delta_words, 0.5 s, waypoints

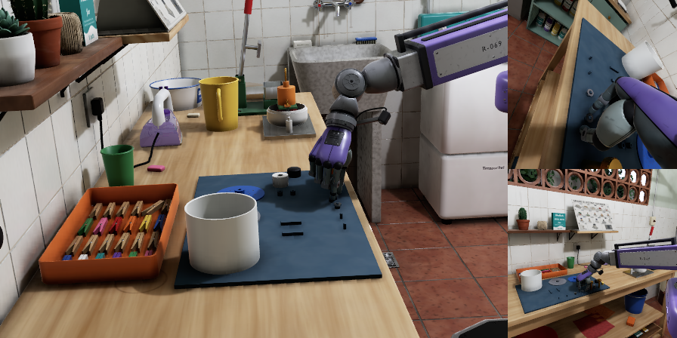R 145 490 1274, -6 99 9, -41 5 -91, 10, tips 15 27 122, 15 68 123, 6 36 87, -9 31 78, -18 33 70. Base. Camera 513, -2 32 95, 100 6 0

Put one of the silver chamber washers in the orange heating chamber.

R down 1 tipaway 0 close 9t500509500i500499500m500501500r500500500l500500501 B500500500
